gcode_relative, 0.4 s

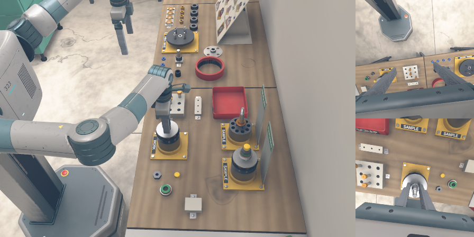R 638 -14 133, 0 0 -100, 0 -100 0, 29. L 475 263 338, 0 0 -100, 0 100 0, 128. Base. Camera 783 -798 1094, -8 65 -76, 100 5 -6

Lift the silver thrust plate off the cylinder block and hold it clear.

T1 G91 G1 X0.3 Y-0.2 Z29.3 A0.0 B0.0 C0.0 S0.4
